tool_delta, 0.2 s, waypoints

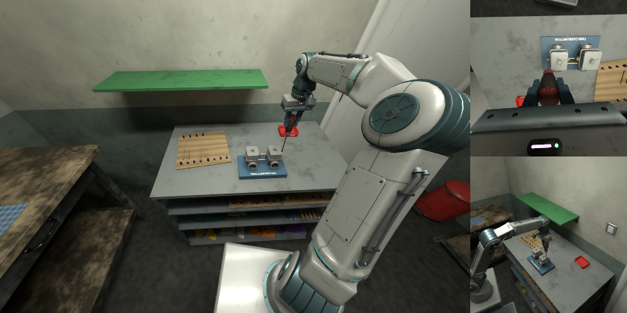R 235 378 559, 0 100 6, -99 0 -13, 31. Camera 672, 0 72 69, 100 0 0

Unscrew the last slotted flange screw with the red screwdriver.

R499503500503500556491
